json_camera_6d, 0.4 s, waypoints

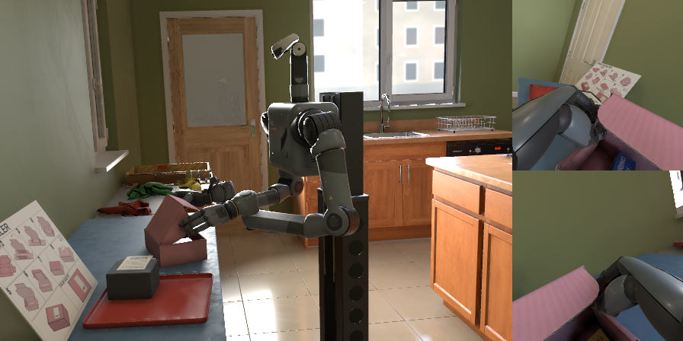R -314 147 1798, -56 58 -59, -82 -29 50, 4, tips 19 40 123, 25 64 128, 6 57 125, -13 48 120. L -225 179 1609, -87 47 13, 18 6 98, 7, tips 19 -38 123, 25 -66 127, 6 -57 127, -13 -51 121. Base. Camera 1351, -4 -99 -16
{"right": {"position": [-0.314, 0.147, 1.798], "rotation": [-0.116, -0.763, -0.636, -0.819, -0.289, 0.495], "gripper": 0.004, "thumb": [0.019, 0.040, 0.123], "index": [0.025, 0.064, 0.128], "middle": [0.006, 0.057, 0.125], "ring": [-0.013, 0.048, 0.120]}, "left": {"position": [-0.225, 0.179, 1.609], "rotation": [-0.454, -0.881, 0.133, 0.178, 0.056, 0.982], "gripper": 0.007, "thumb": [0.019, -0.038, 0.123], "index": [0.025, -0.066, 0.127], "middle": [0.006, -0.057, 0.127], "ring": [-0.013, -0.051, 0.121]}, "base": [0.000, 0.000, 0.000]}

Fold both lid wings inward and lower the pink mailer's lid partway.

{"right": {"position": [-0.308, 0.168, 1.804], "rotation": [-0.015, -0.776, -0.630, -0.841, -0.331, 0.428], "gripper": 0.000, "thumb": [0.019, 0.048, 0.121], "index": [0.024, 0.048, 0.123], "middle": [0.006, 0.053, 0.123], "ring": [-0.013, 0.048, 0.120]}, "left": {"position": [-0.218, 0.200, 1.614], "rotation": [-0.392, -0.899, 0.196, 0.244, 0.104, 0.964], "gripper": 0.000, "thumb": [0.019, -0.046, 0.120], "index": [0.024, -0.050, 0.123], "middle": [0.006, -0.051, 0.124], "ring": [-0.013, -0.051, 0.120]}, "base": [0.000, 0.000, 0.000]}
